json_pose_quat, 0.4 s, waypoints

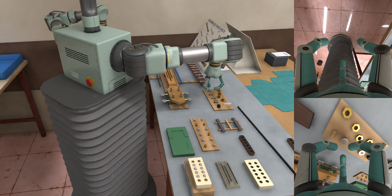R 552 -307 49, 0 0 -100, -63 -78 0, 30, tips 0 -23 133, 20 11 132, -20 12 132. L 380 372 188, 0 -1 -100, 98 -18 0, 80, tips 0 48 147, 42 -24 146, -41 -24 146. Base. Camera -516 -736 709, 64 54 -55, 64 -77 -2
{"right": {"position": [0.552, -0.307, 0.049], "rotation": [0.002, -0.942, 0.335, 0.001], "gripper": 0.030, "thumb": [0.000, -0.023, 0.133], "index": [0.020, 0.011, 0.132], "middle": [-0.020, 0.012, 0.132]}, "left": {"position": [0.380, 0.372, 0.188], "rotation": [0.004, 0.767, 0.641, -0.001], "gripper": 0.080, "thumb": [0.000, 0.048, 0.147], "index": [0.042, -0.024, 0.146], "middle": [-0.041, -0.024, 0.146]}, "base": [0.000, 0.000, 0.000]}

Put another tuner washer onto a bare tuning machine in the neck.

{"right": {"position": [0.557, -0.313, 0.033], "rotation": [-0.001, -0.939, 0.344, -0.001], "index": [0.021, 0.012, 0.133]}, "left": {"middle": [-0.042, -0.024, 0.146]}}
